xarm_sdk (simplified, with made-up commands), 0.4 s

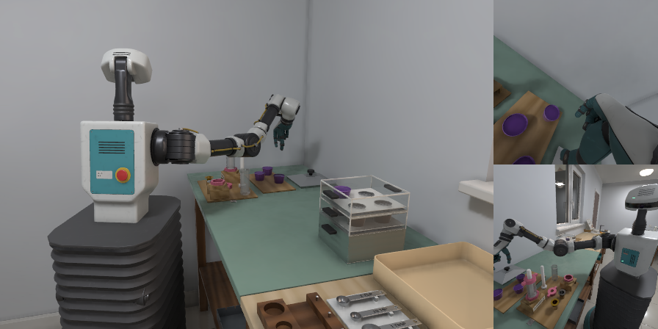R 642 -511 167, 0 0 -100, 94 33 0, 41, tips 15 8 124, 15 85 126, 6 44 74, -10 41 66, -21 39 59. Base. Camera -1089 -496 521, 97 8 -25, 8 -100 -1
arm.set_servo_cartesian([642.0, -510.5, 166.9, -179.8, -0.3, 109.1])
arm.set_gripper_position(364)
arm.move_thumb(14.9, 8.3, 124.3)
arm.move_index(14.8, 85.2, 125.7)
arm.move_middle(6.2, 43.8, 73.8)
arm.move_ring(-10.3, 40.6, 66.0)
arm.move_little(-21.3, 39.3, 59.1)
base.move(0.0, 0.0, 0.0)

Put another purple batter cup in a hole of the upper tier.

arm.set_servo_cartesian([692.1, -461.4, 105.7, -180.1, 0.1, 111.5])
arm.set_gripper_position(367)
arm.move_thumb(14.9, 8.4, 124.3)
arm.move_middle(6.3, 43.8, 73.9)
arm.move_ring(-10.4, 39.8, 65.0)
arm.move_little(-20.9, 39.4, 59.3)
base.move(-0.1, 0.1, 0.0)
